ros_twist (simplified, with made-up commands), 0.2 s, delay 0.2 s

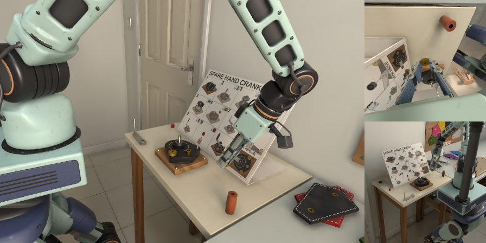R 460 -130 89, -13 41 -90, -94 -33 -1, 24. Base. Camera 88 -520 416, 45 80 -39, 88 -47 5

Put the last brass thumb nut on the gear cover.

twist: {linear: {x: 0.009, y: 0.223, z: 0.010}, angular: {x: 0.00, y: -0.02, z: 0.59}}
gripper: {position: 0.001}
cmd_vel: {linear: {x: 0.000, y: 0.000}, angular: {z: 0.00}}
